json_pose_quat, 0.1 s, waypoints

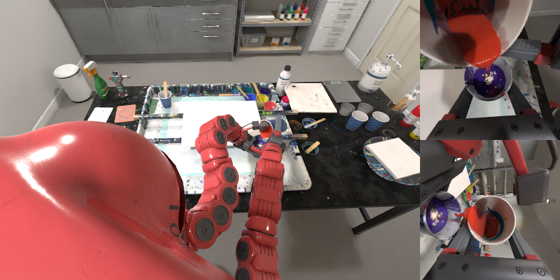R 694 228 255, 89 42 -14, 19 -8 98, 61. L 645 236 139, 54 -45 -71, -64 -76 0, 59. Camera 140 53 818, 46 43 -78, 68 -73 0
{"right": {"position": [0.694, 0.228, 0.255], "rotation": [0.309, 0.450, 0.606, 0.579], "gripper": 0.061}, "left": {"position": [0.645, 0.236, 0.139], "rotation": [0.129, 0.868, -0.318, 0.359], "gripper": 0.059}}

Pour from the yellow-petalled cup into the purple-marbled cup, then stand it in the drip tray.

{"right": {"position": [0.701, 0.226, 0.250], "rotation": [0.236, 0.512, 0.614, 0.552], "gripper": 0.059}, "left": {"position": [0.646, 0.236, 0.139], "rotation": [0.128, 0.869, -0.315, 0.360], "gripper": 0.058}}
